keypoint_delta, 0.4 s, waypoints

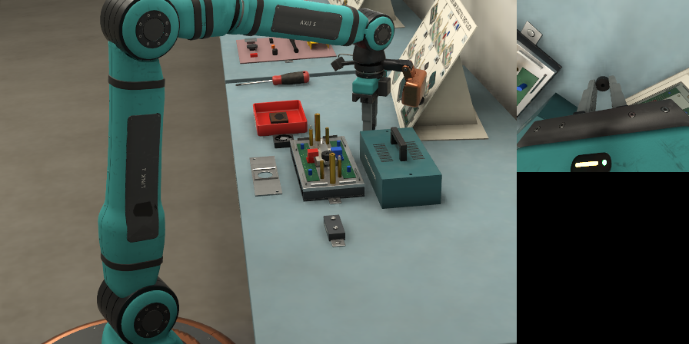R 216 746 1777, 0 100 0, 42 0 91, 23. Base. Camera 782, -2 43 90, 100 5 0

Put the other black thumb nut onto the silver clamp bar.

R480463479519499517481500479 B500499500
